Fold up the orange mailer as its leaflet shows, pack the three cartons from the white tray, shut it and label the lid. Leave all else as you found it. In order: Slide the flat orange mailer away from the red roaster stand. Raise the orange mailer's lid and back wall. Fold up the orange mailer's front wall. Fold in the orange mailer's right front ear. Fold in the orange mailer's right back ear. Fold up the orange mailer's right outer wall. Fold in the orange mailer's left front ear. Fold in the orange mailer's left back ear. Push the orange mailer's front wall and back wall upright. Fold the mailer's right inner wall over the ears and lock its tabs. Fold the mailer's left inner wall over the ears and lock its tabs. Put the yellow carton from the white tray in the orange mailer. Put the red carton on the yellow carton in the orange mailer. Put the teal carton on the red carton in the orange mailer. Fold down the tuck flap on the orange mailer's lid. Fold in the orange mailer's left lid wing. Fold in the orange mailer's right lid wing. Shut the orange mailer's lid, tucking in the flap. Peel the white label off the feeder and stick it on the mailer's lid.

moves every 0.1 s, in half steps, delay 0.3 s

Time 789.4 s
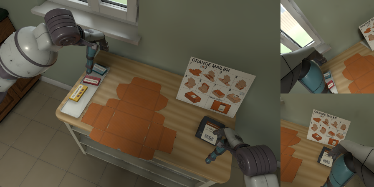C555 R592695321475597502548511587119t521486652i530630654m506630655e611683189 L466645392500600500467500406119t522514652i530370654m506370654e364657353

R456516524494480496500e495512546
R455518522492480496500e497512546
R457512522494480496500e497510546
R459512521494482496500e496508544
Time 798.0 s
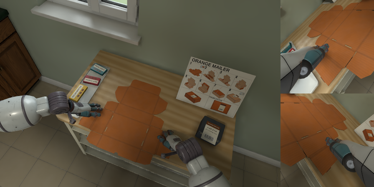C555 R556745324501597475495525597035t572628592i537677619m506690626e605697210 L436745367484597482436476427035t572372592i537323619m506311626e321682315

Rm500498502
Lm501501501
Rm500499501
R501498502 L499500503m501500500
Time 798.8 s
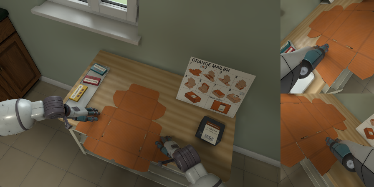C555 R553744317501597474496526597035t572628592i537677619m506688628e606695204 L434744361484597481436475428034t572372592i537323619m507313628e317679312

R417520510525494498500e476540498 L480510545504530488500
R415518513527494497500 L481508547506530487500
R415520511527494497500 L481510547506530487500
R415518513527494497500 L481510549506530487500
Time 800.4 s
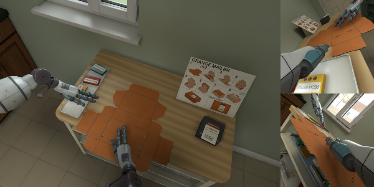C555 R498760332509591540479462590035t572628592i537677619m506690626e573730198 L420747401510600500400510500036t572372592i537323619m506310626e322681316

R503522503508500497500t499501500 L528526537497518486500
R505522507515500495500i500499501 L527528535497520486500
R507520513524502489500 L528526539498520488500
R510520516529502486500t500498503i501498502e446526455 L528528539498520488500
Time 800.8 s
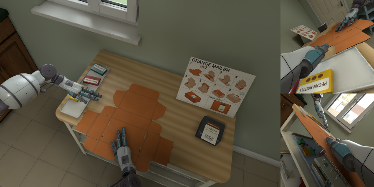C555 R498765332509589544478459588035t572629590i537677619m506690626e571731195 L427752410522598495404522515036t572372592i537323619m506310626e335689323

R511518519531502485500t501497504i501498503e435528453 L528528539498518488500
R510518518531502485500e422530453 L533526535496518489500
R508516512518502490500e443522471 L559516511498518494500
R506514506t500498504e476510493 L586506485500516500500
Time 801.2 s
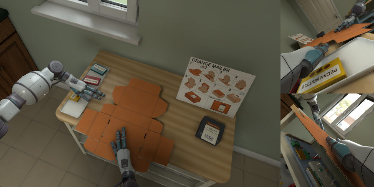C555 R499767335514578561475443579034t572629590i538678618m506690626e563735186 L433758417532594490410534529036t572372592i537323619m506310626e353694332

R506512504498504494500i500498503e498504505 L597502474501516504500
Rt500497505e503502508 L597500474501516504500
L597502474499516503500
Rt501497505 L597500474498516501500
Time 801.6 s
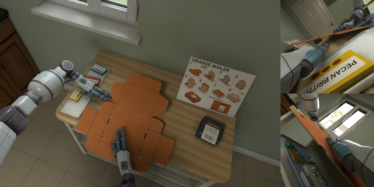C555 R500767337516569570473435571035t572629590i538678619m506690626e552739179 L447760418535592484417539540036t572372592i537323619m506310626e372695340

Ri500497503 L596500472500514500500e556502510
Rt501496505 L594502471500510500500e551502507
Rt502496505 L588502473500508500500e550504504
Ri501499501 L582500475500506500500e547504502
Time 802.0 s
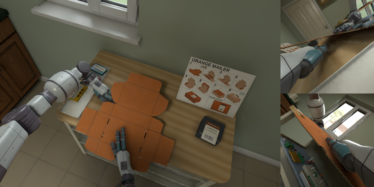C555 R500767337516569571473434570035t572629591i537678619m506690626e552739179 L469760411532593480422538550036t572372592i537323619m506310626e385696342

L571502479e536506500
Rt502496505i501498502 L560500483e527506497
L534502488
hold
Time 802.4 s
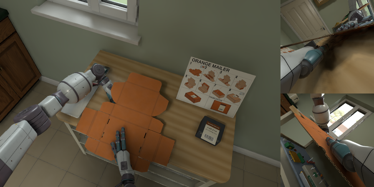C555 R500767337516569571473434570035t572628591i538678619m506690626e552739179 L487760405530593478425537554036t572372592i537323619m506310626e396697343

hold
Rt501497505
hold
hold
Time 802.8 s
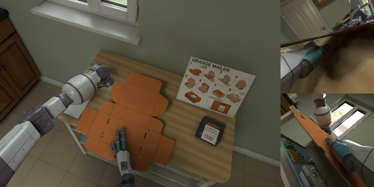C555 R500767337516569571473434570035t572628591i538678619m506690626e552739179 L493760402530593478424537554036t572372592i537323619m506310626e400698343

Rt501496505 L501502504
Rt503496505i500497503
Rt502495506 L503502503
Rt502496505
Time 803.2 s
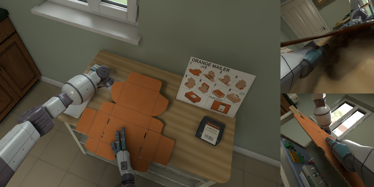C555 R500767337516569571473434570035t572628592i538678619m506690626e552739179 L493760403530593478425537554036t572372592i537323619m506310626e399698343

L501502502
hold
R504512501488502496500
R502510495477502500500i500497504
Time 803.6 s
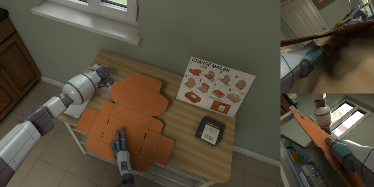C555 R500767337516569571473434570035t573628592i538677619m506690626e552739179 L493760403530593478425537554036t572372592i537323619m506310626e400697343

R503508490468502505500i500497504
R500508489464502506500
R500508487463502504500
R500508487463502504500
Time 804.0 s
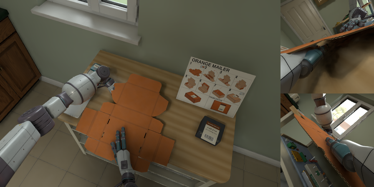C555 R499767336514575565475440576036t572628592i537677619m506690626e557737182 L493760403530593478425537554036t572372592i537323619m506310626e400698343

R496510489465504508500t502498502
R492512488468506511500
R488514489469508515500i500494507m500496504
R486514490470510517500
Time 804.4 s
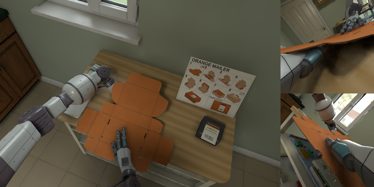C555 R498766332508587548479454587039t572626594i537679617m506692623e569733191 L493761403530593478425537554036t572372592i537323619m506310626e400698343

R488514491475508513500t501500500m500493507e500504530 L498490494
Ri501492509m500494507e503500527 L493476481t499499499
Rt499503497m500494507 L489468468
R501518497486502496500t499502498i501491510 L485470459t502499497
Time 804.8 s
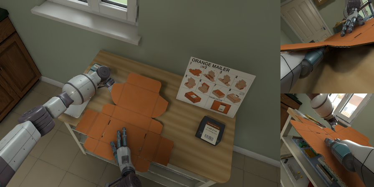C555 R495766330497593535490465593042t574625595i537680616m506695619e569733194 L493761403530593478425537554036t572373593i537323619m506310626e400698343

Rt500501498i501491510m500493508 L483480451t504499497
Rt501500499i501490511m500493509 L483488453
Rm500492510 L483496453t506500497e448512480
Rt499501499i501490511 L483506453t507501497e452512479
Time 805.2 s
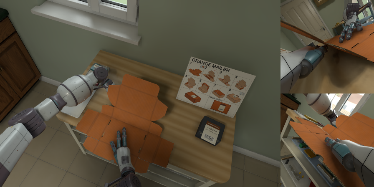C555 R494765329496594535491465593040t574627593i537679617m506694619e569733194 L491755396530593479424536554035t567372593i537323619m506310626e390700341

Rt498501499m500492510 L483516453t505501498e458518477
Rm500491510 L484526455t506501498e465522474
Rm500490511 L488524466t507502499e476516481
L492514484t507503500
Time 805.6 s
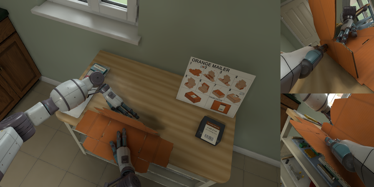C555 R494765329496594535491465593037t575627592i538678619m507692623e569733195 L487755386530593479424536554033t569370591i537323619m506310626e378703337

Rm500490510 L498510494t509504500
Rm500490511 Lt510505501
Lt509504502
Rm499490511 Lt507504503
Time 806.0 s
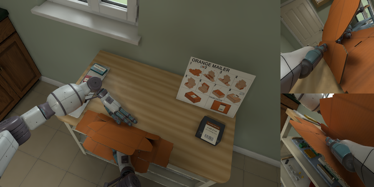C555 R494765329496594535491465593036t573628591i538677620m507691625e569733195 L485757381530593477424538553032t568369589i537323619m506310626e373705333

Ri501492508 Lt508504503
Lt511506503
Lt511506503
Rm499489511 Lt512507503
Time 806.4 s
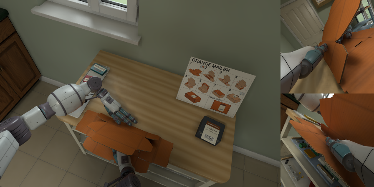C555 R494765329497594535491465593036t573628591i538677620m507690625e569733194 L485757380530592476424538552033t569370590i537323619m506310626e374705333

Ri501492507 Lt512507503
Lt513507503
Ri501493507 Lt512507503
Ri500491509m499489511 Lt512507503
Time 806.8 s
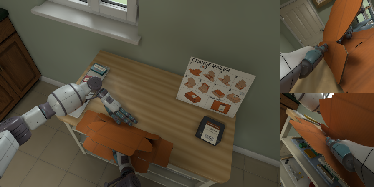C555 R494765329497594535491465593035t573628591i538677620m506690625e569733195 L485757380530592476424539552034t570371591i537323619m506310626e374705333

hold
Ri500492509 Lt510506503
Rm499489512 Lt511506503
Lt511507503
